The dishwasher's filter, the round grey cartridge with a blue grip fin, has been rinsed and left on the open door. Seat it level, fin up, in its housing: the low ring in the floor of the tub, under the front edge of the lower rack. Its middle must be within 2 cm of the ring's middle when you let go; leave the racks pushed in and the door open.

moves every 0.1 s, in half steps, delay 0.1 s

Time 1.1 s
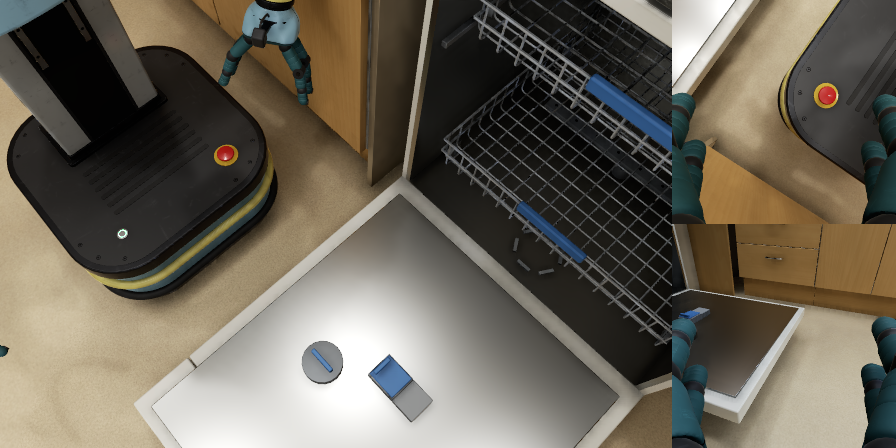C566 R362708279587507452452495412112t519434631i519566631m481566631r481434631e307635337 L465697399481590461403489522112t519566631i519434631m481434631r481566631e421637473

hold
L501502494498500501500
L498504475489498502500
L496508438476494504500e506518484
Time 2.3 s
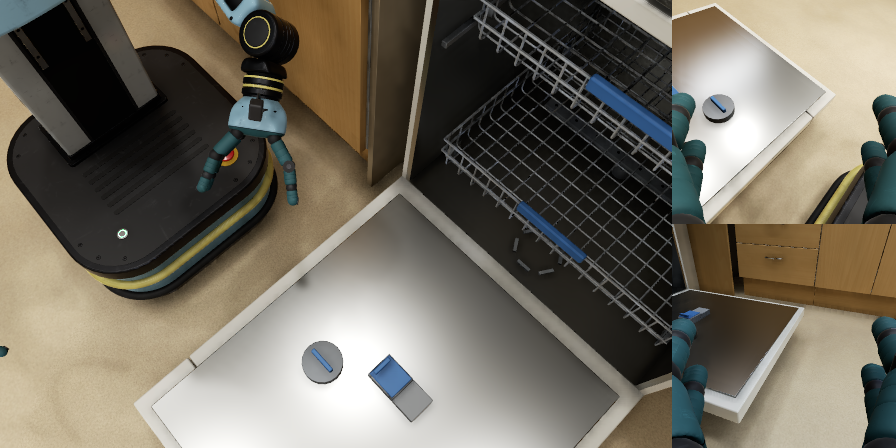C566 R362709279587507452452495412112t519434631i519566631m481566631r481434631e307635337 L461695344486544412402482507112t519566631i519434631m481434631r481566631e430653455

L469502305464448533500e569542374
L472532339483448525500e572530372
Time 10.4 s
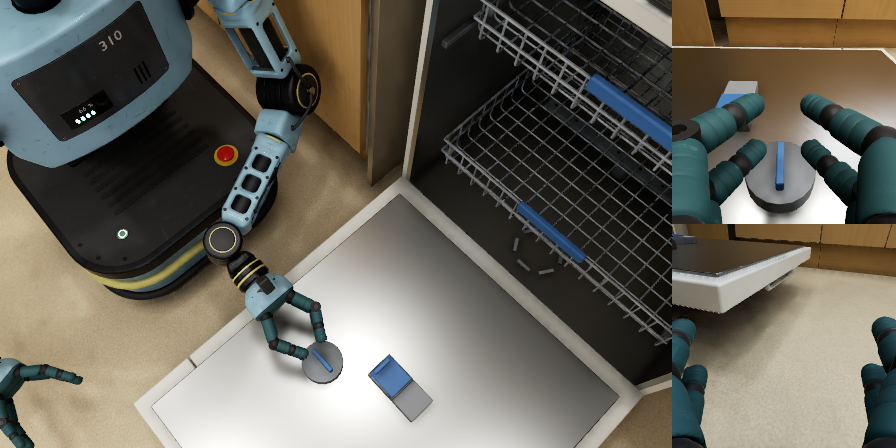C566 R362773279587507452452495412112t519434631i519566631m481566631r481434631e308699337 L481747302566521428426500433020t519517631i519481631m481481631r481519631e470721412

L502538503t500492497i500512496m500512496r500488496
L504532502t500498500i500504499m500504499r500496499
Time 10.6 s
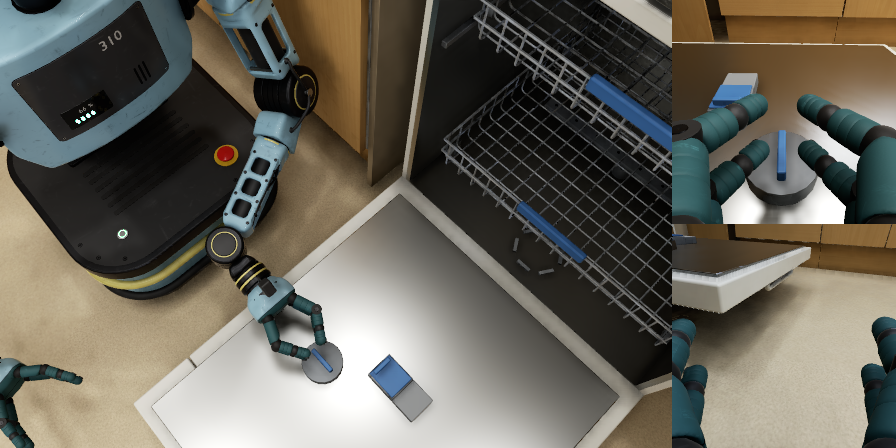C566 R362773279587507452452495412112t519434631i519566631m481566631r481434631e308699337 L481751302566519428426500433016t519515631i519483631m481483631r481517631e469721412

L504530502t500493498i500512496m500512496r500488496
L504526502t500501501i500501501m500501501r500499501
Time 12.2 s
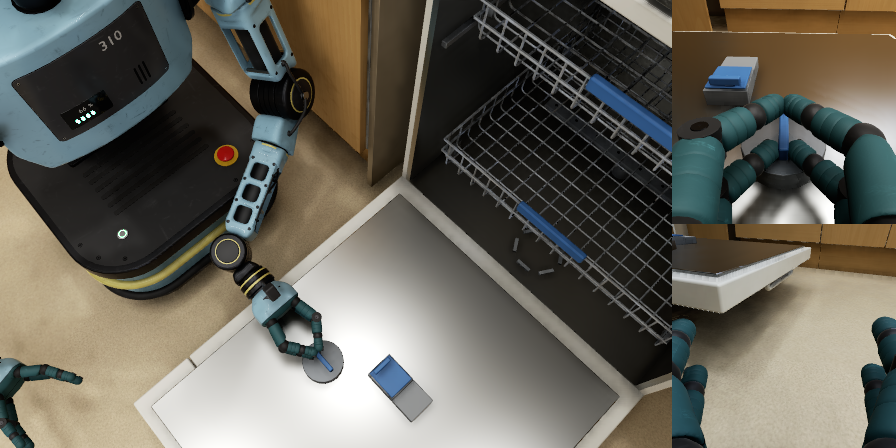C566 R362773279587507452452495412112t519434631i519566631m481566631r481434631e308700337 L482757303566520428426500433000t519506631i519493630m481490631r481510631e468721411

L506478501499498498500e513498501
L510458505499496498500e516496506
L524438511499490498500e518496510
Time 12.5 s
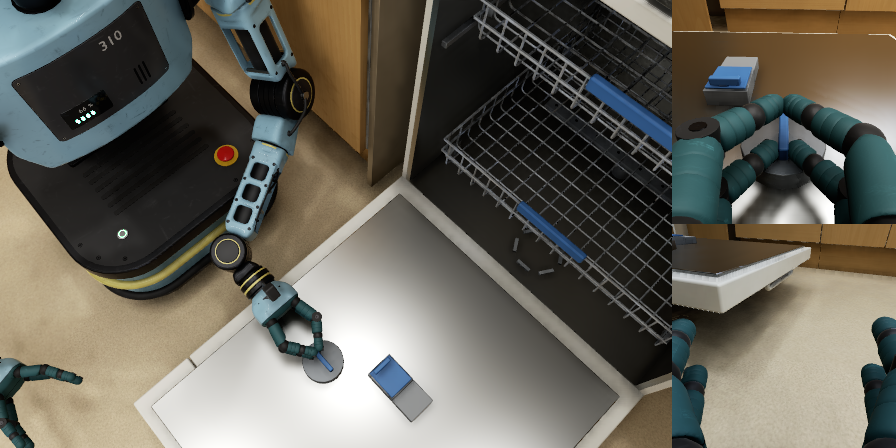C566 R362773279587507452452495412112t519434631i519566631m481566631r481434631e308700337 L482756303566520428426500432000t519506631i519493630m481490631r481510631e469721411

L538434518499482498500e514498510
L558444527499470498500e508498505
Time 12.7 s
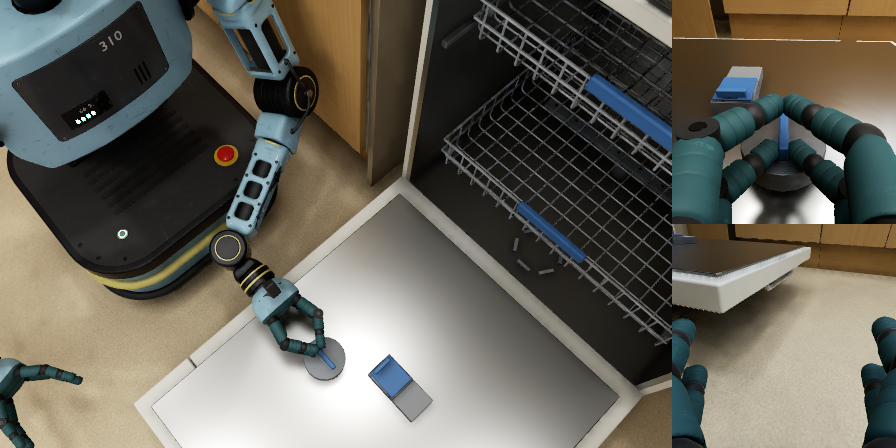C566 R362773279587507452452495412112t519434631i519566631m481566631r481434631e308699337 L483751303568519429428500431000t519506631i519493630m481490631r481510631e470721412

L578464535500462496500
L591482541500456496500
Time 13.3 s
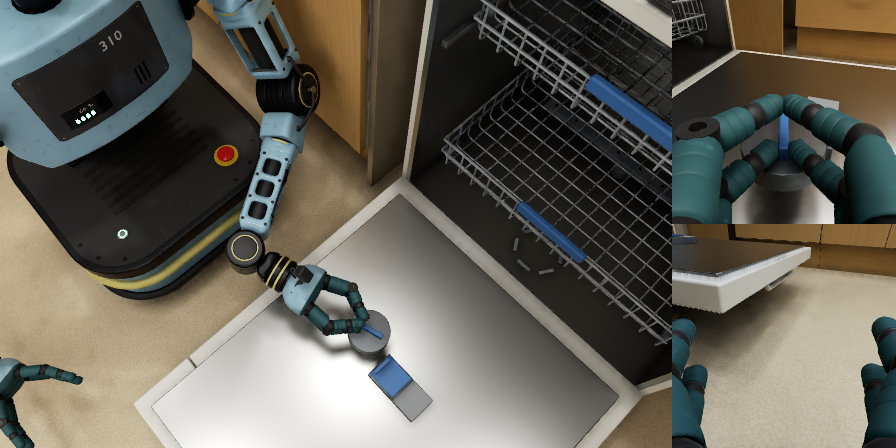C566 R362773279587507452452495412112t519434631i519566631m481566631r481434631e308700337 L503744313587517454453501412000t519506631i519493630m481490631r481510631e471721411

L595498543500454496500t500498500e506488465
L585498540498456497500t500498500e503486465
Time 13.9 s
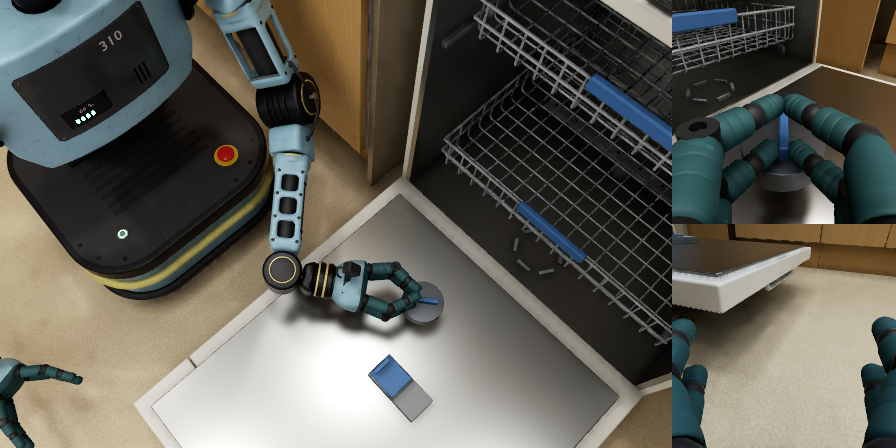C566 R362773279587507452452495412112t519434631i519566631m481566631r481434631e308699337 L525744323598513488488501401000t519506631i519493630m481490631r481510631e472718403

hold
hold
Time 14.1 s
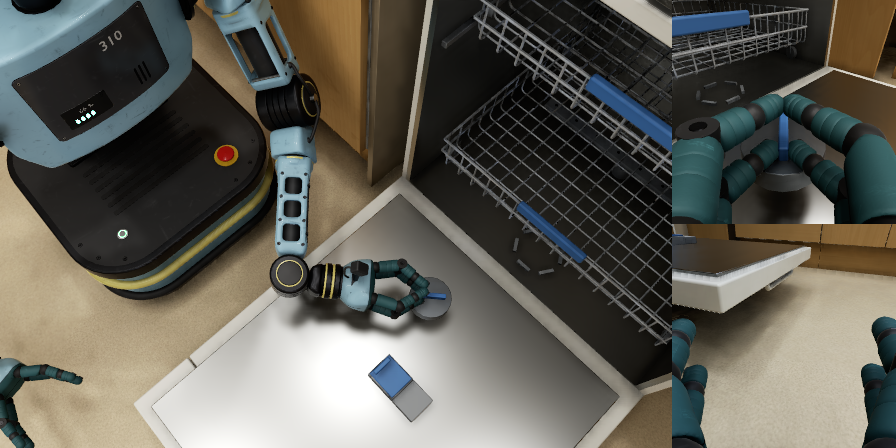C566 R362773279587507452452495412112t519434631i519566631m481566631r481434631e308700337 L528744324599513493493500400000t519506631i519493630m481490631r481510631e472717402

hold
hold
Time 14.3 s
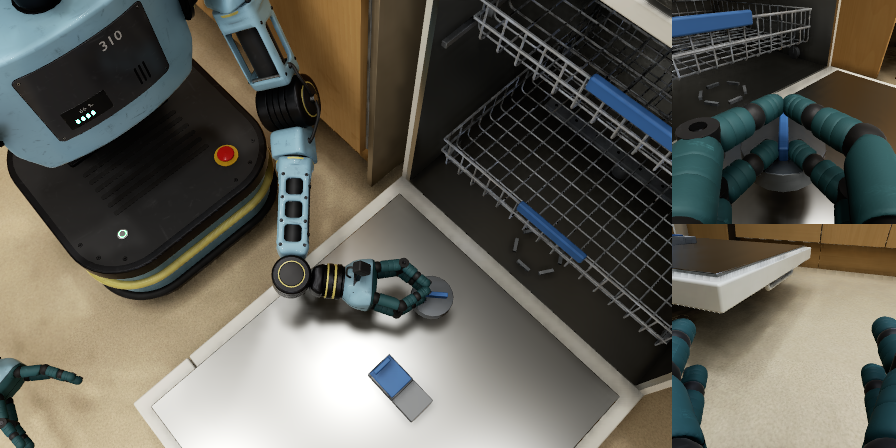C566 R362773279587507452452495412112t519434631i519566631m481566631r481434631e308700337 L528744325599513493493501400000t519506631i519493630m481490631r481510631e472717402

L500498500
R500496500e491500501 Le504510502
Re483500504 Le508520505
Re476502504 L500498500e510532508
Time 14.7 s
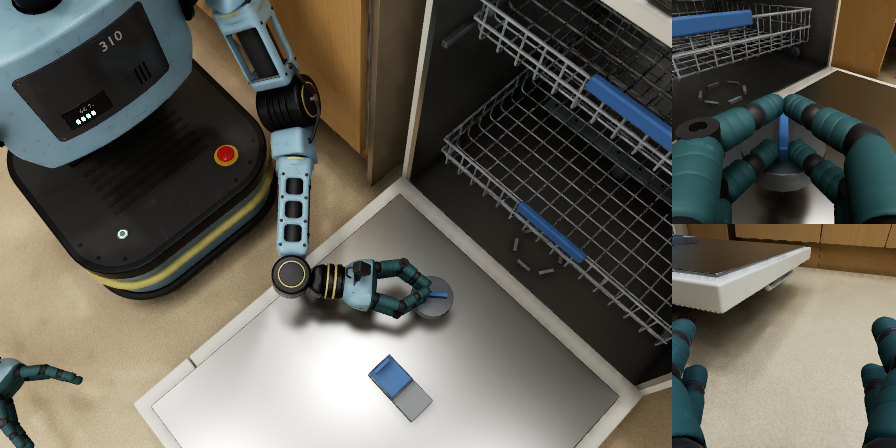C566 R362773279587507452452495412112t519434631i519566631m481566631r481434631e307700337 L528744324599514493493501400000t519506631i519493630m481490631r481510631e472717402

Re473504503 L500496500e510538508
Re473504503 Le510544508
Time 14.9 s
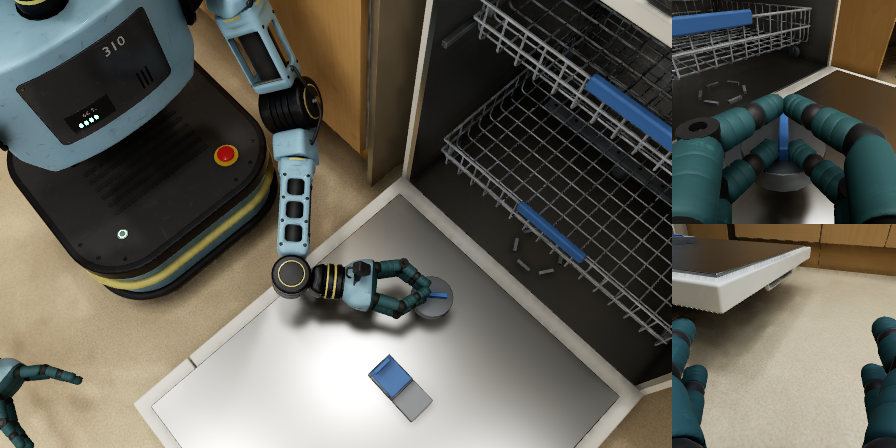C566 R362773279587507452452495412112t519434631i519566631m481566631r481434631e304700337 L528744324599514493493501400000t519506631i519493630m481490631r481510631e473721403

Re473506503 Le510548508
Re473506503 Le510550505
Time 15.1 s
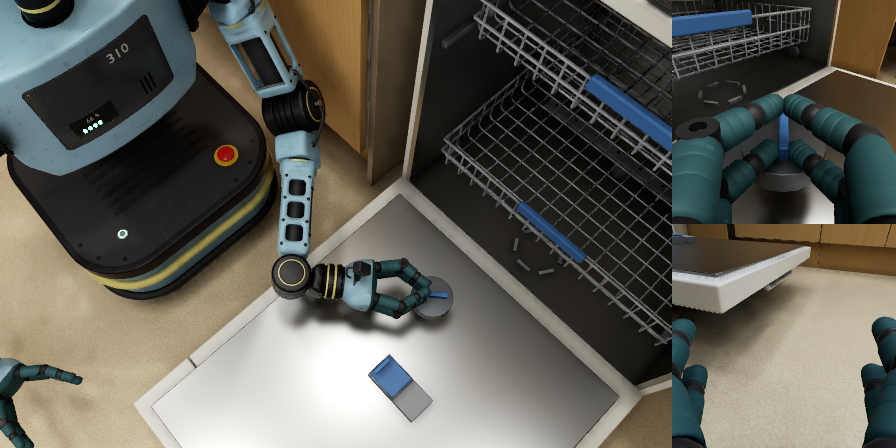C566 R362772279587508452452495412112t519434631i519566631m481566631r481434631e303700337 L528744324599514493493501400000t519506631i519493630m481490631r481510631e474723403

Re476508504 Le510550505
Re479508504 Le509548503
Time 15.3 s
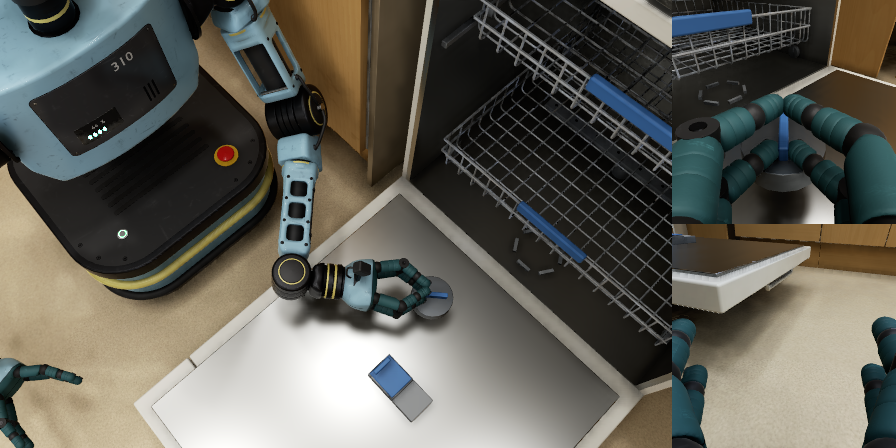C566 R362772279587508452452495412112t519434631i519566631m481566631r481434631e301700338 L528744324599514493493501400000t519506631i519493630m481490631r481510631e474727404

Re482508505 Le508544502
R499500503e485510507 L500500500e507538500
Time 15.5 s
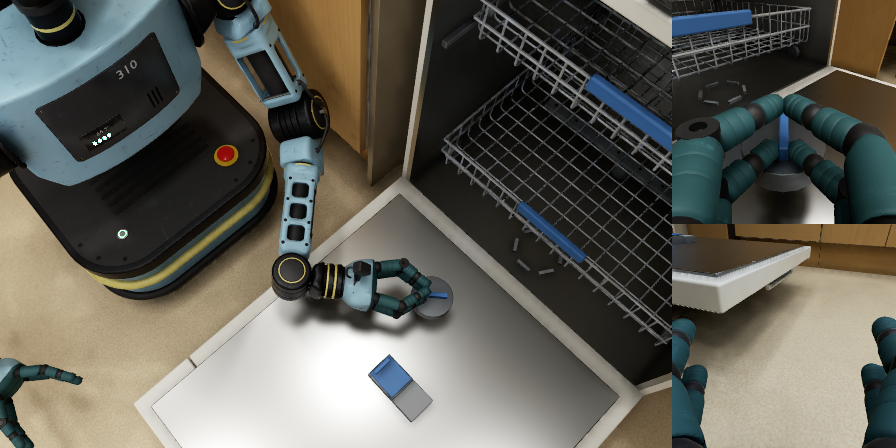C566 R362772279587508452452495412112t519434631i519566631m481566631r481434631e298701338 L528744324599514493493501400000t519506631i519493630m481490631r481510631e476733405

Re491520527 Le507532500
Re497528543
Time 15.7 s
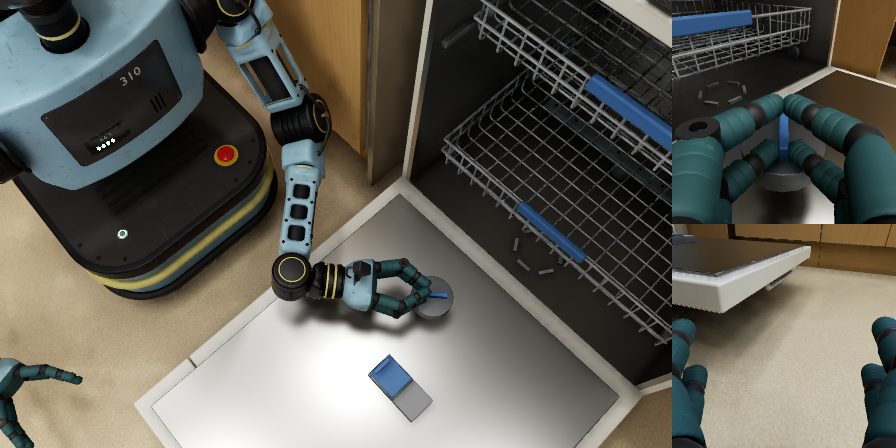C566 R362773279587508452452495412112t519434631i519566631m481566631r481434631e297702339 L528744324599514493493501400000t519506631i519493630m481490631r481510631e476736404

R500500500
hold
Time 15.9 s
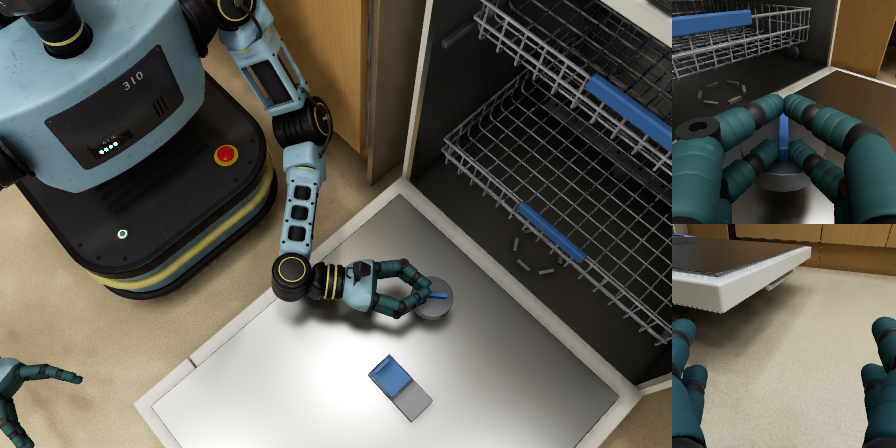C566 R362773279587507452452495412112t519434631i519566631m481566631r481434631e297704343 L528744324599514493493501400000t519506631i519493630m481490631r481510631e477738404

hold
hold
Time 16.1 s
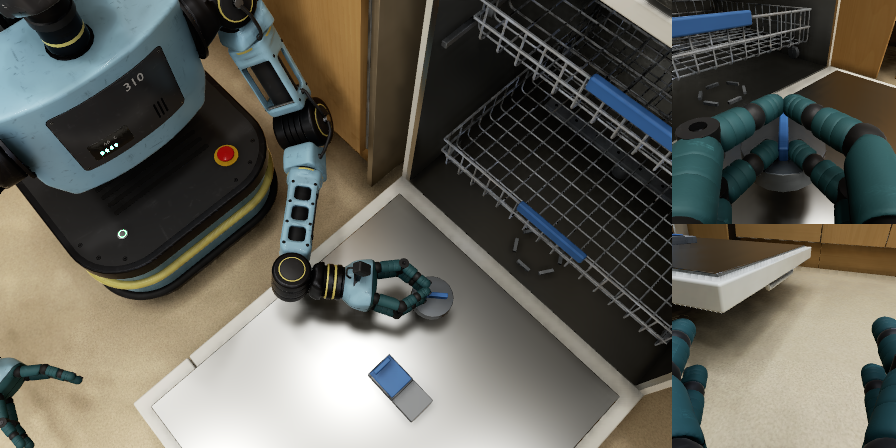C566 R362773279587507452452495412112t519434631i519566631m481566631r481434631e297705344 L528744324599513493493501400000t519506631i519493630m481490631r481510631e477738404

hold
R500498500 L519504511499494498500
L540508522500488496500
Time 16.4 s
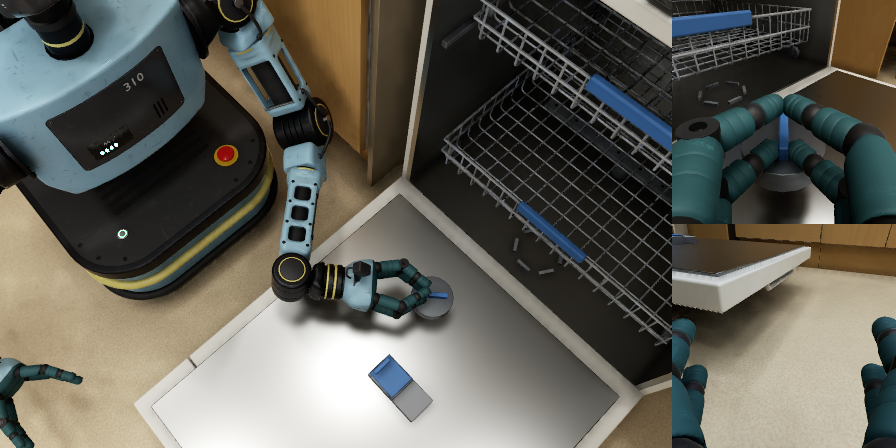C566 R362773279587507452452495412112t519434631i519566631m481566631r481434631e297705344 L528744324599513493493501400000t519506631i519493630m481490631r481510631e477738404

L573514536500478493500
L594518546500472493500
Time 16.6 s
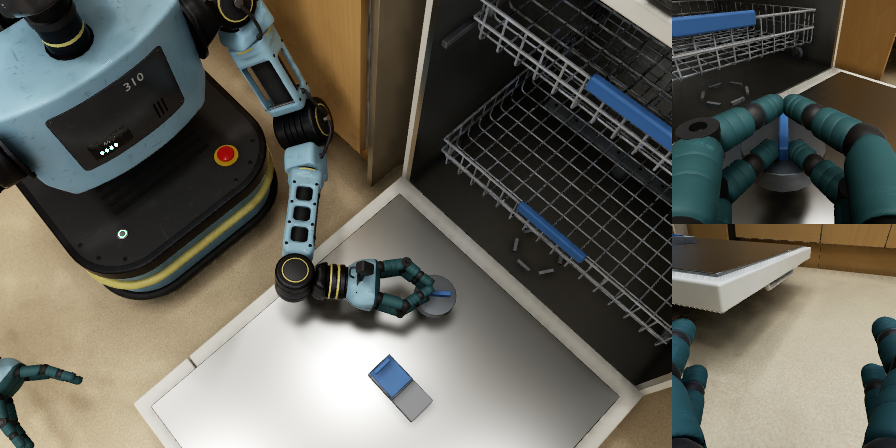C566 R362773279587507452452495412112t519434631i519566631m481566631r481434631e297705344 L530744326599513496496500400000t519506631i519493630m481490631r481510631e477738404

L611522554499466491500e526480481
L616524558501466490500e528474473
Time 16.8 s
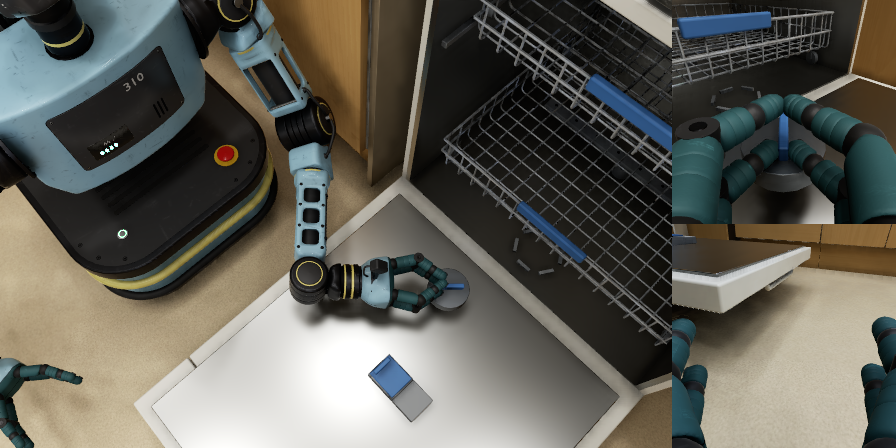C566 R362773279587507452452495412112t519434631i519566631m481566631r481434631e297705344 L538746329599510503503501400000t519506631i519493630m481490631r481510631e478737404

L612522556501466490500e529468467
L604520550500470493500
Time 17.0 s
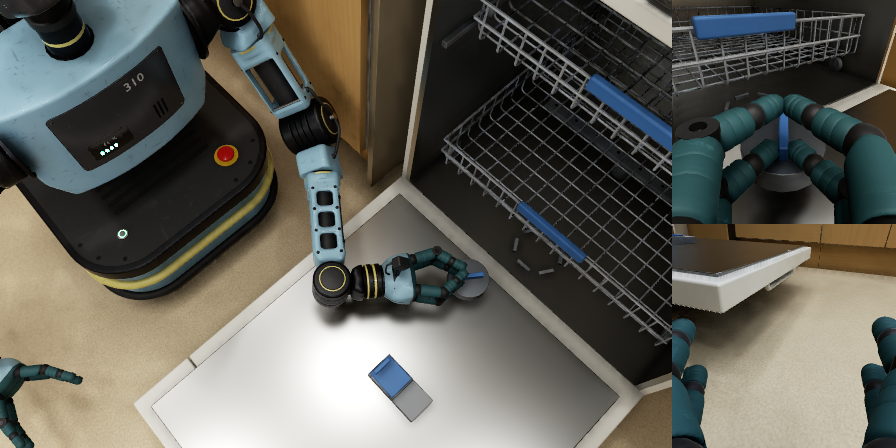C566 R362773279587507452452495412112t519434631i519566631m481566631r481434631e297705344 L550748335599507516516501401000t519506631i519493630m481490631r481510631e482733400

L585516540498478494500
L568512532500484496500
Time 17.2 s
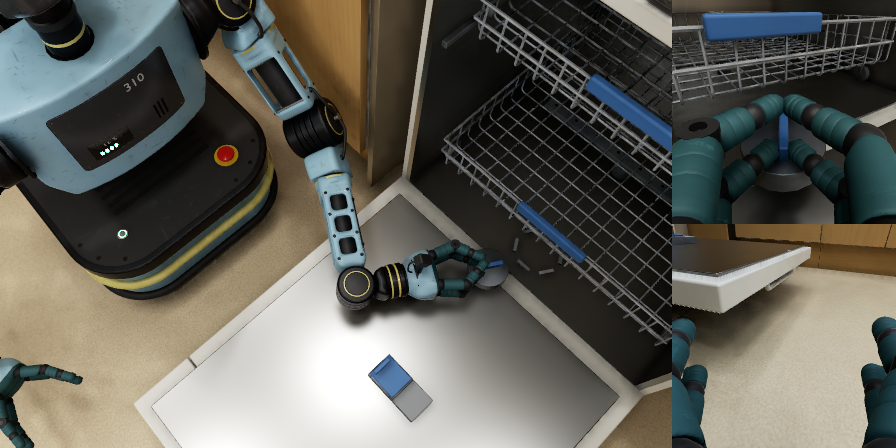C566 R362773279587507452452495412112t519434631i519566631m481566631r481434631e297705344 L556750339597505522522500403000t519506631i519493630m481490631r481510631e483732398

L557510525499490498500
L552508521500492500500
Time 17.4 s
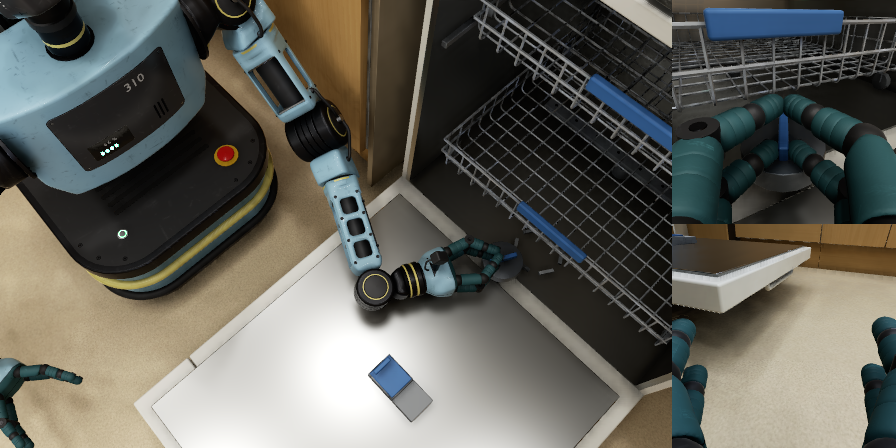C566 R362773279587507452452495412112t519434631i519566631m481566631r481434631e297705344 L563751342596503528528500404000t519506631i519493630m481490631r481510631e484729396

L550508518500496500500
L547506517
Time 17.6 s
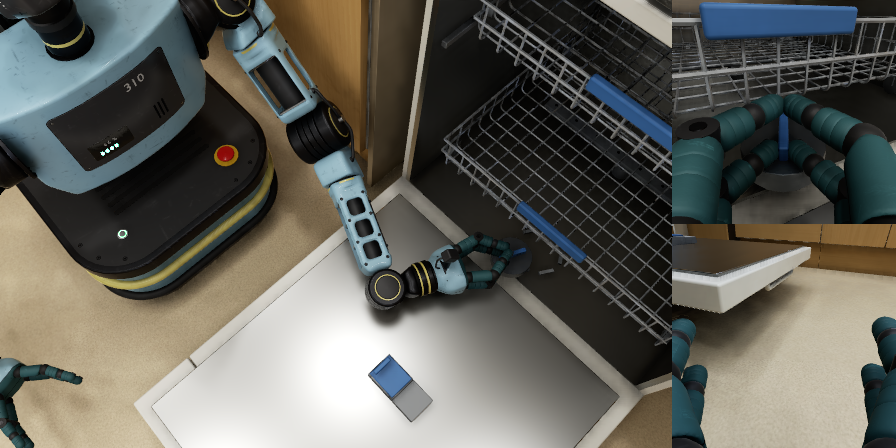C566 R362773279587507452452495412112t519434631i519566631m481566631r481434631e297705344 L567752344595503530530500405000t519506631i519493630m481490631r481510631e485727394

L543508515
L540512514
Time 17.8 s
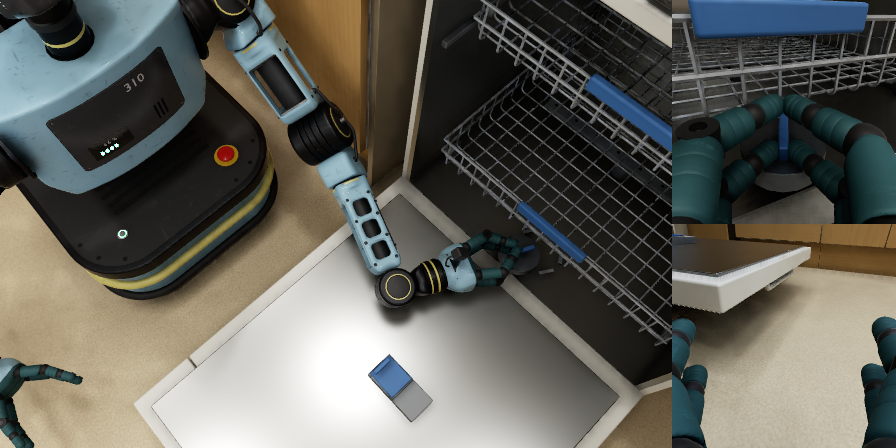C566 R362773279587507452452495412112t519434631i519566631m481566631r481434631e297705344 L571752345595502531531500405000t519506631i519493630m481490631r481510631e486725392

L531514511
L520518506
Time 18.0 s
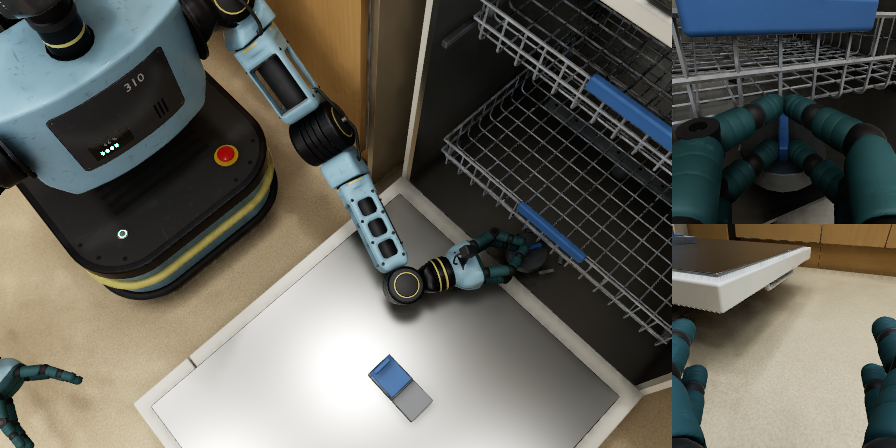C566 R362773279587507452452495412112t519434631i519566631m481566631r481434631e297705344 L575753346595502531531500405000t519506631i519493630m481490631r481510631e486724391

L511512502t500501499i500501499m500504498r500496498
Lt500505500i500496500m500499499r500501499
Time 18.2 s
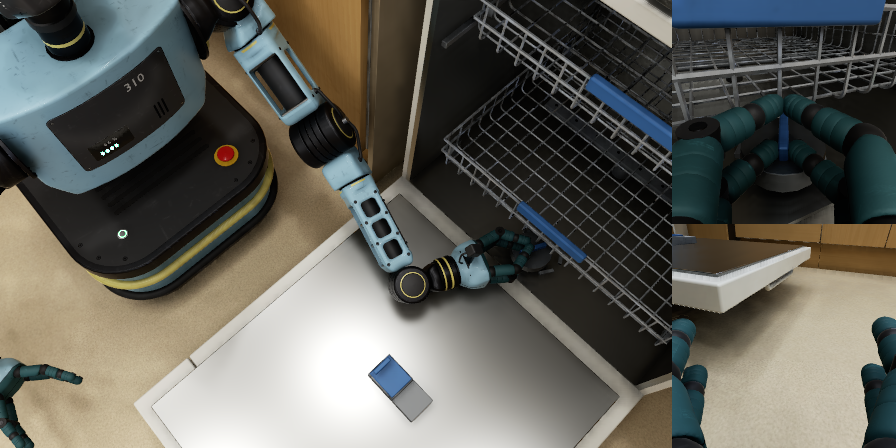C566 R362773279587507452452495412112t519434631i519566631m481566631r481434631e297705344 L577755347595502531531500405000t519506631i519493630m481490631r481510631e487722388

Lt500508501i500493501m500496500r500504500
Lt500507501i500493501r500505500
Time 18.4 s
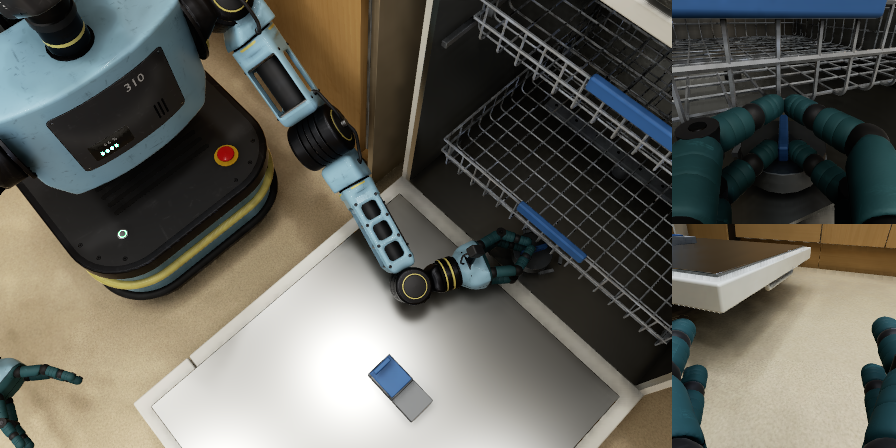C566 R362773279587507452452495412112t519434631i519566631m481566631r481434631e297705344 L577756347595502531531500405000t519508630i519492630m481489631r481510631e486720387

Lm500497500
hold
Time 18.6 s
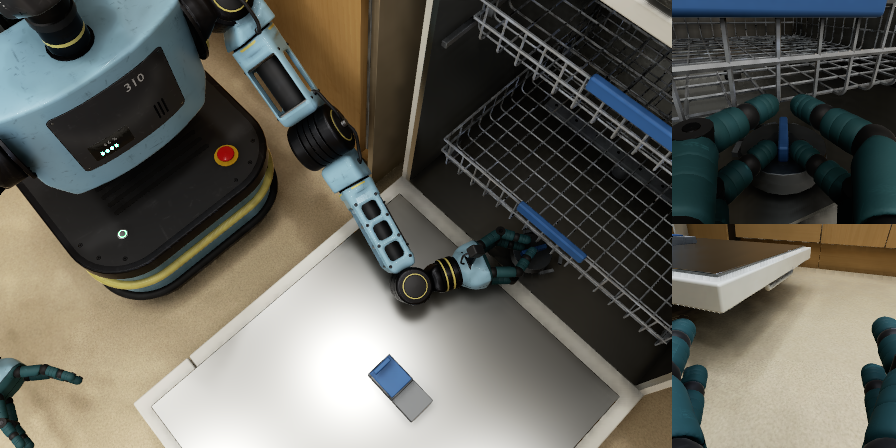C566 R362773279587507452452495412112t519434631i519566631m481566631r481434631e297705344 L577756347595502531531500405009t519513631i519488631m481487631r481513631e486720387

Lr500501500
hold
L498498501
L496496500
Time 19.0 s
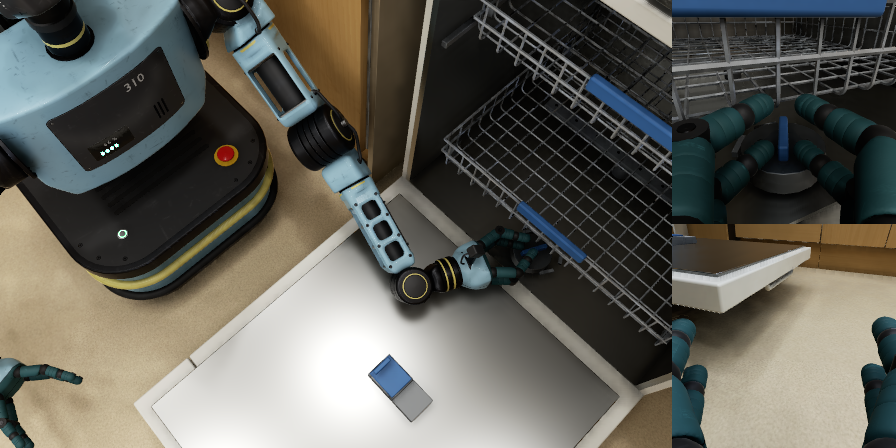C566 R362773279587507452452495412112t519434631i519566631m481566631r481434631e297705344 L577756347595503531531500405013t519515631i519485631m481485631r481515631e486720387

hold
hold
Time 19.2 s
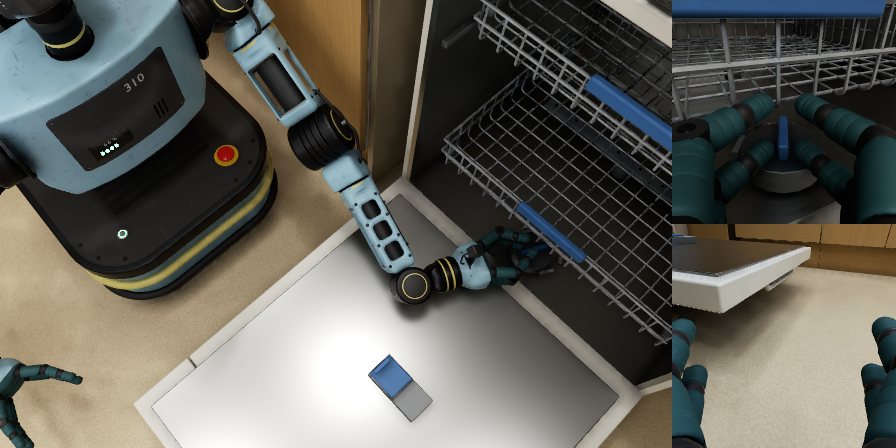C566 R362773279587507452452495412112t519434631i519566631m481566631r481434631e297705344 L577755347595503531531500405013t519515631i519485631m481485631r481515631e486721388

hold
hold
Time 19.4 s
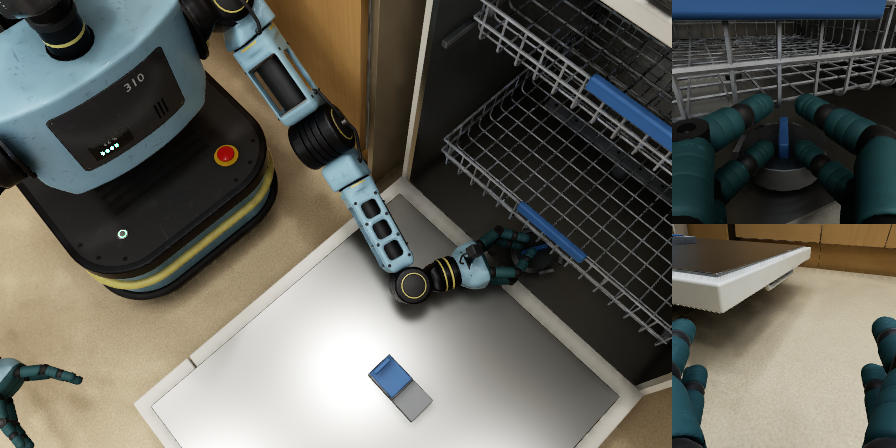C566 R362773279587507452452495412112t519434631i519566631m481566631r481434631e297705344 L577755347595503531531500405013t519515631i519485631m481485631r481515631e486721388

L484496494498500504500t500497499i500504499m500504499r500496499
L469496489497500509500t500490496i500515494m500514494r500485494
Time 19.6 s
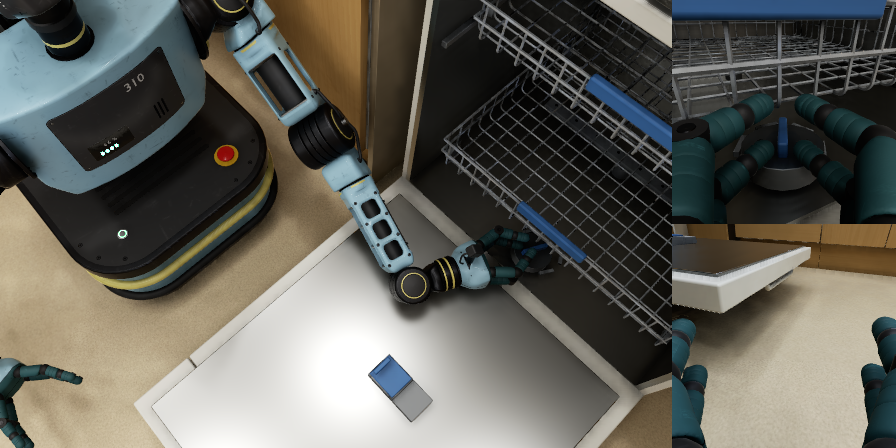C566 R362773279587507452452495412112t519434631i519566631m481566631r481434631e297705344 L577755347595503531531500405013t519515631i519485631m481485631r481515631e486722388

L461506487495500515500t500496499i500506498m500505498r500494498
L466518491494500516500t500490496i500515493m500515494r500485493
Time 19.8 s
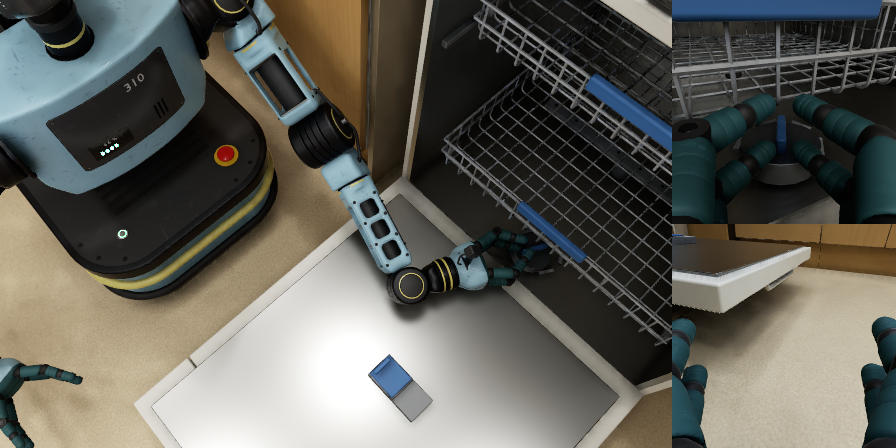C566 R362773279587507452452495412112t519434631i519566631m481566631r481434631e297705344 L575755346595505531531500405006t519511630i519489630m481489630r481511630e486723390

L481526496495500515500t500501501i500500501m500500501r500500501
L497528502496500512500t500494498i500510496m500510496r500490496
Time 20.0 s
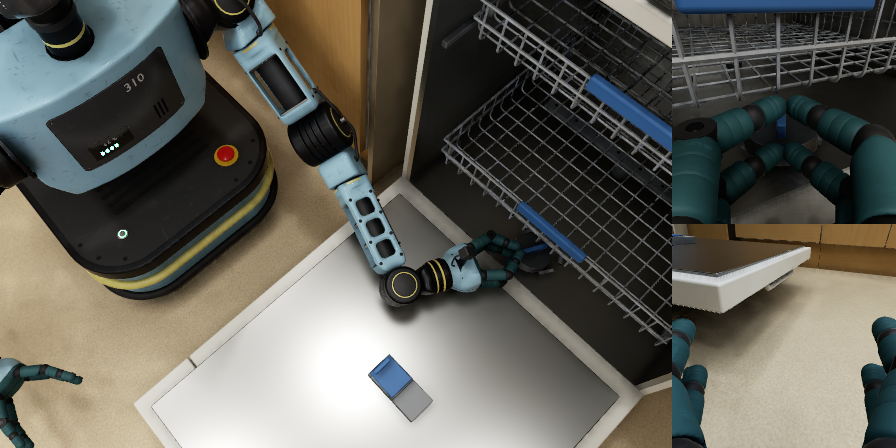C566 R362773279587507452452495412112t519434631i519566631m481566631r481434631e297705344 L572756345595510530531500405000t519508629i519494628m481493628r481507628e485726392

L510520505t500503502i500496502m500497502r500503502
L520512509t500500501i500499501m500500501r500500501
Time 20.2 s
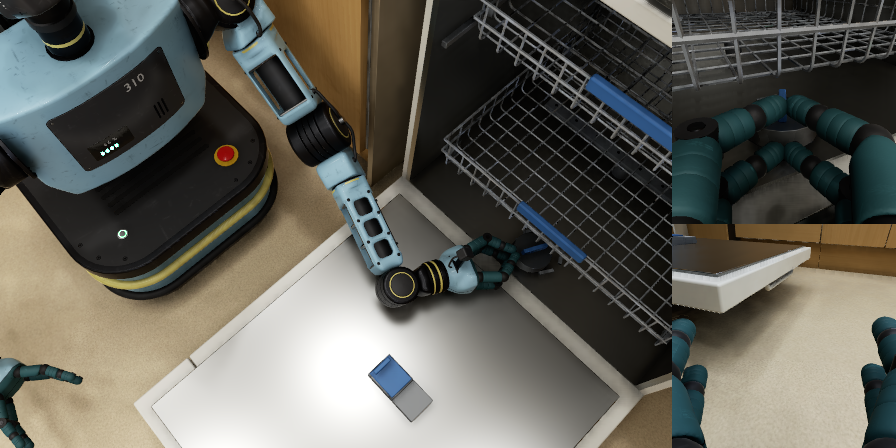C566 R362773279587507452452495412112t519434631i519566631m481566631r481434631e297705344 L571759345594514530531500405000t519508629i519495628m481494629r481506629e485726392

L523504509t500503501i500494502m500496502r500504502
L524500511i500496502
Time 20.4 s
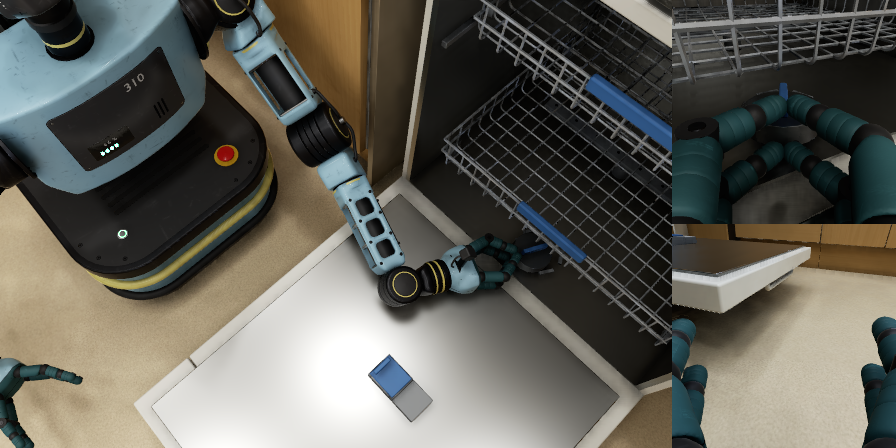C566 R362773279587507452452495412112t519434631i519566631m481566631r481434631e297705344 L572760345594515530531500405000t519509630i519493629m481492630r481507630e485726391

L522500512r500503501
L522500512
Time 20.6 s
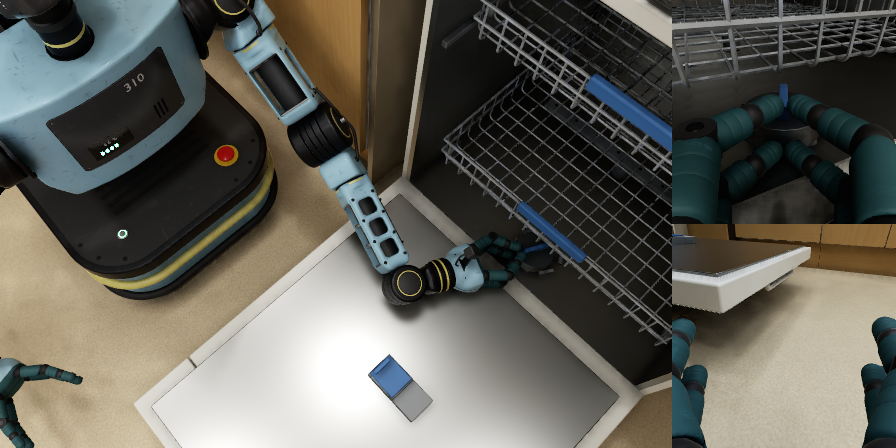C566 R362773279587507452452495412112t519434631i519566631m481566631r481434631e297705344 L574760346594515530531500405003t519510631i519491630m481491630r481509631e486725391

L515498509
hold
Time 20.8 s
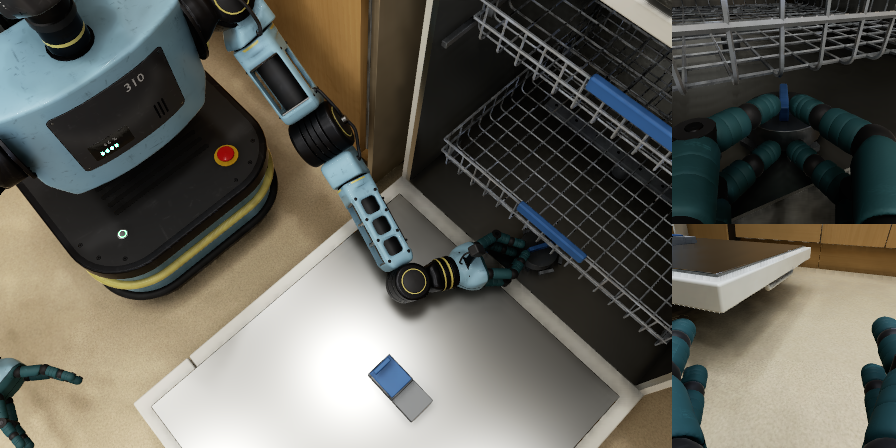C566 R362773279587507452452495412112t519434631i519566631m481566631r481434631e297705344 L576760347594515530531500405005t519511631i519490631m481490631r481510631e486724391

hold
L500500500
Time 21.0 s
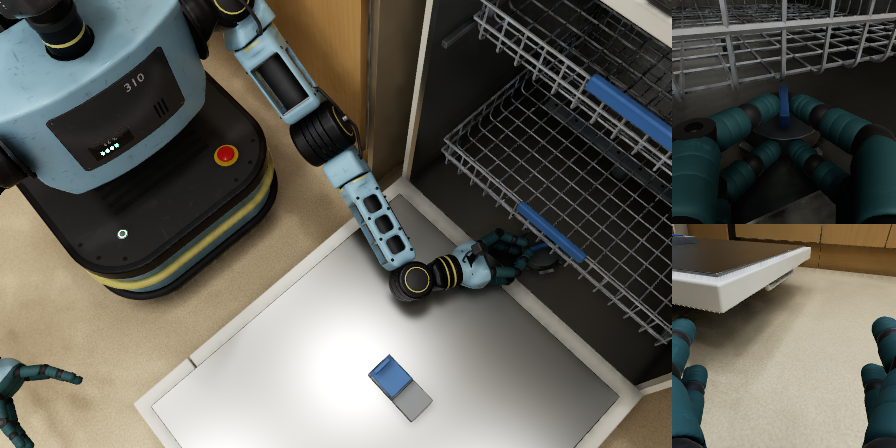C566 R362773279587507452452495412112t519434631i519566631m481566631r481434631e297705344 L577760348594515530531500405005t519511631i519490631m481490631r481510631e487724391

hold
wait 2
L482496495e501506509
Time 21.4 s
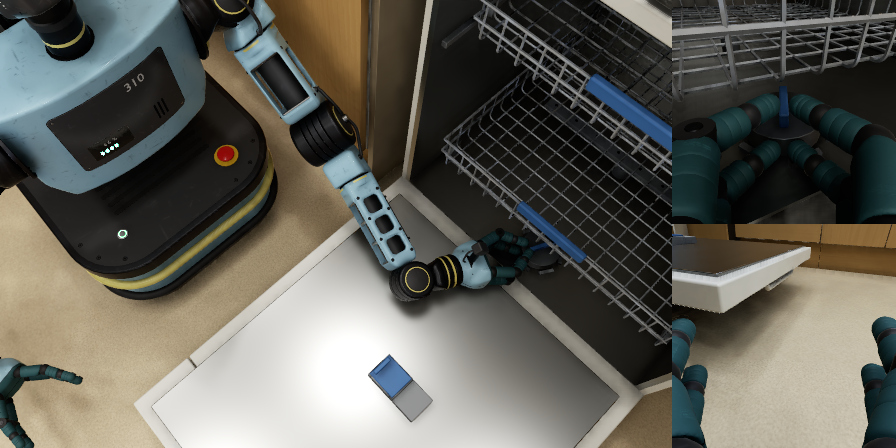C566 R362773279587507452452495412112t519434631i519566631m481566631r481434631e297705344 L577760348594515530531500405005t519511631i519490631m481490631r481510631e487724391

L462492489498500501500t500506500i500493500m500493500r500507500
L439482480499502506500t500518500i500481500m500481500r500519500
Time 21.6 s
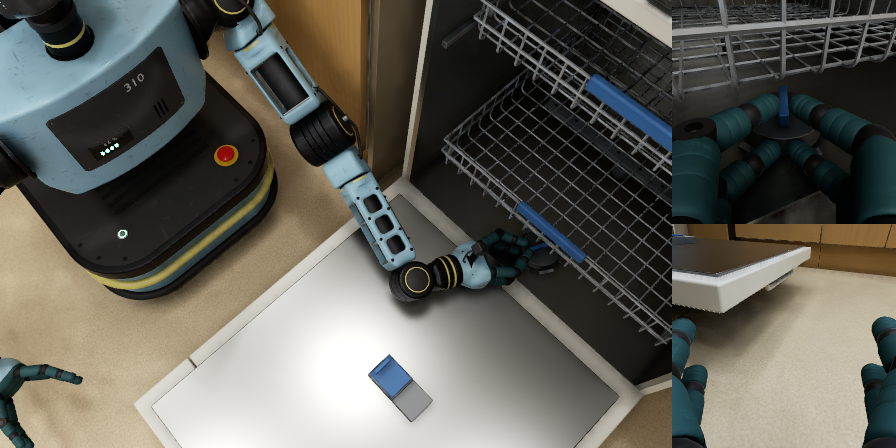C566 R362773279587507452452495412112t519434631i519566631m481566631r481434631e297705344 L576760348594515530531500405005t519511631i519490631m481490631r481510631e487724391

L425470477498504511500t500529500i500470500m500470500r500530500
L414456474496508519500t500536500i500463500m500463500r500537500
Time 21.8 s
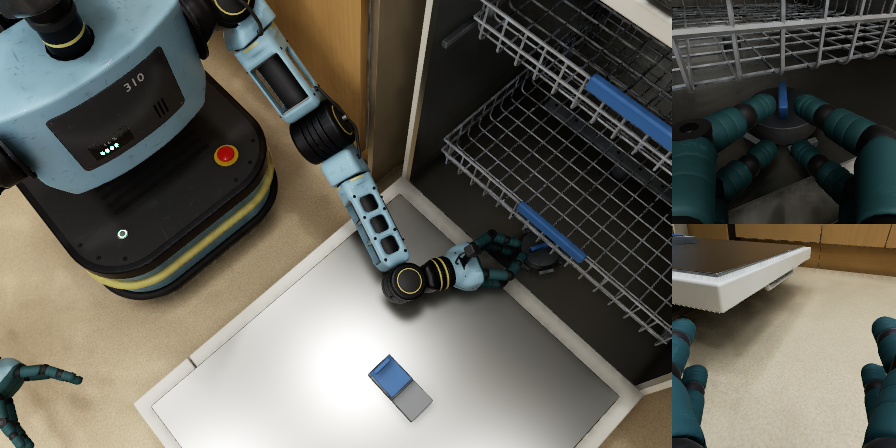C566 R362773279587507452452495412112t519434631i519566631m481566631r481434631e297705344 L572759346594516530530500405017t519517631i519484631m481484631r481516631e486726393

L409444473494510523500t500538500i500460500m500460500r500540500
L414440474493512526500t500526500i500470499m500471500e486526533
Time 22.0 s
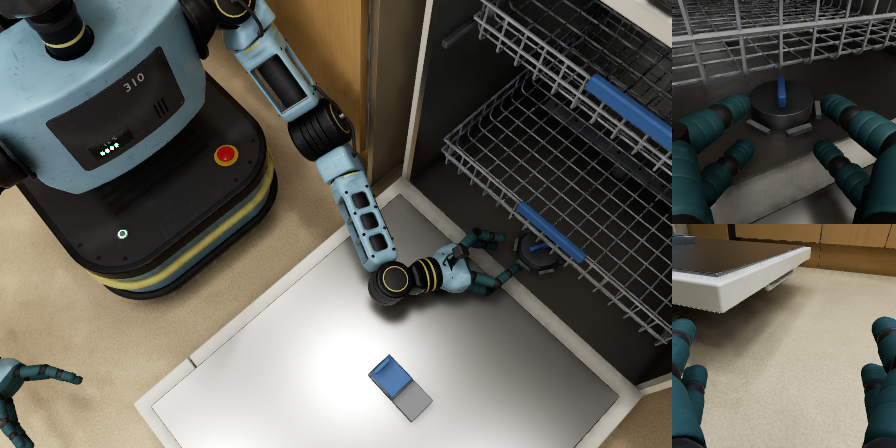C566 R362773279587507452452495412112t519434631i519566631m481566631r481434631e297705344 L563755343594523527528500404069t519544632i519459632m481459632r481541632e484732399

L424444478494510523500t500515500m500481499r500519499e489516519
L441456483495508518500t500506500
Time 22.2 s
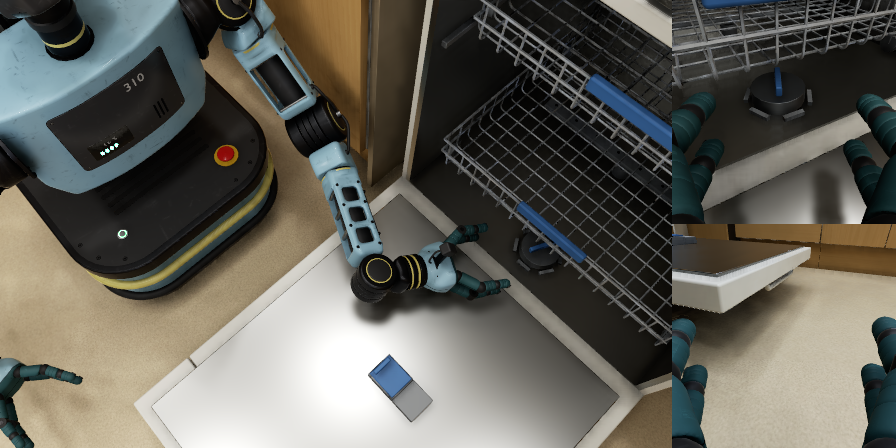C566 R362773279587507452452495412112t519434631i519566631m481566631r481434631e297705344 L558752341593528524525500403102t519560632i519442633m481443632r481558633e483733401

L456470488497506514500i500496499r500503499
L476482492
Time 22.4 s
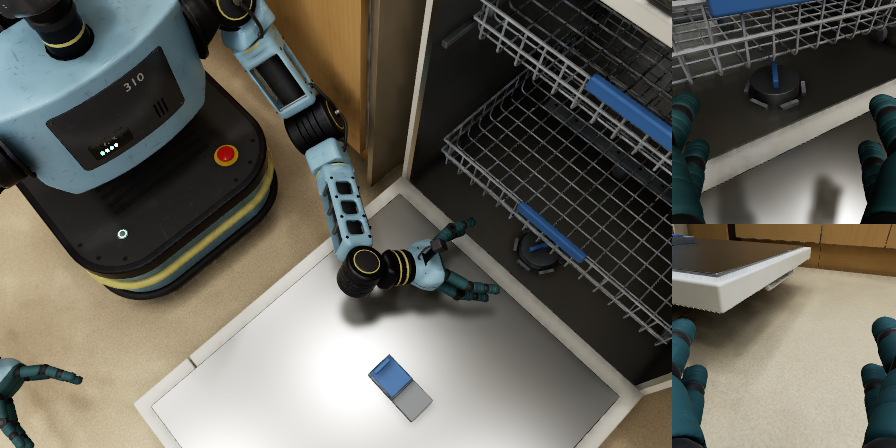C566 R362773279587507452452495412112t519434631i519566631m481566631r481434631e297705344 L552748340592534521522500402112t519565632i519436631m481435631r481565632e482734402

Li500499500
L497496499t500500499
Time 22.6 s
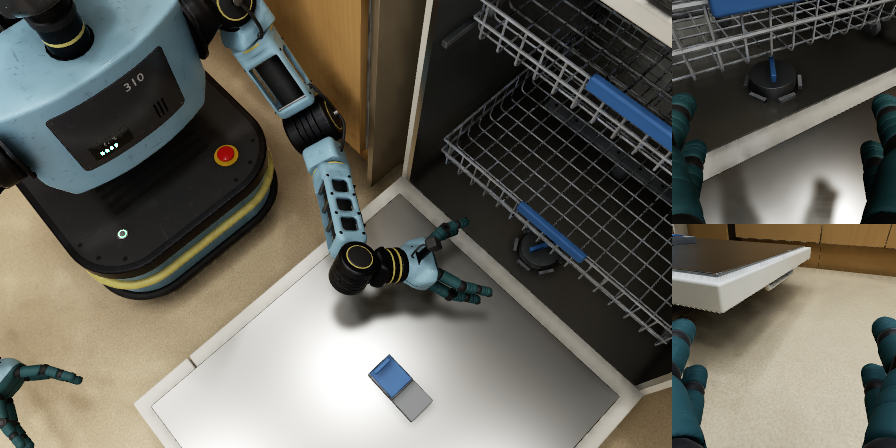C566 R362773279587507452452495412112t519434631i519566631m481566631r481434631e297705344 L549746339591537519521500402112t519566632i519434631m481434631r481566631e482734402

hold
hold
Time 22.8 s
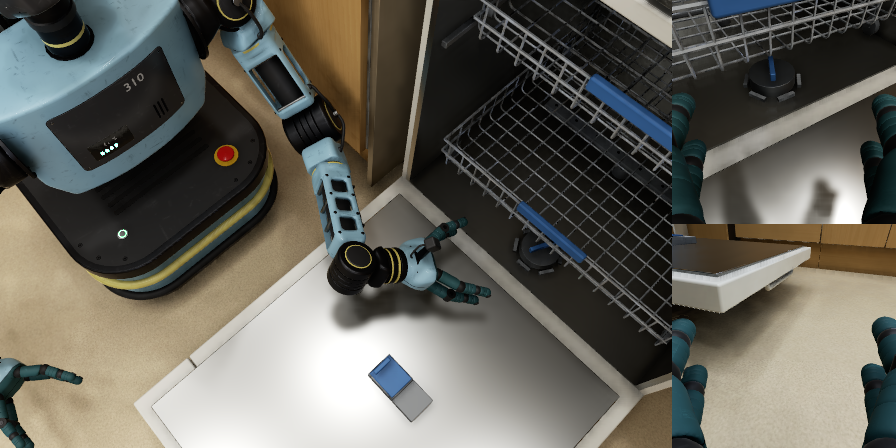C566 R362773279587507452452495412112t519434631i519566631m481566631r481434631e297705344 L549746338591538519521500402112t519566632i519434631m481434631r481566631e481734402

hold
hold
